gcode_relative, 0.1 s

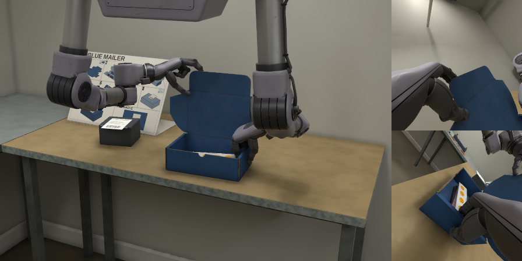R 338 -112 838, 21 4 -98, -2 100 3, 4, tips 14 33 124, 21 52 125, 5 52 124, -12 43 57, -27 39 53. L 411 88 1052, 42 -68 -60, -49 39 -78, 66, tips 15 -7 125, 24 -87 125, 5 -88 126, -11 -40 66, -27 -38 59. Base. Camera -1052 -482 1415, 88 34 -32, 36 -93 1

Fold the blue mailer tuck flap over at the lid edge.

T1 G91 G1 X0.0 Y0.0 Z0.0 A0.0 B0.0 C0.0 S0.0
T2 G91 G1 X-2.9 Y-1.0 Z-2.2 A-0.2 B-7.7 C0.0 S65.7
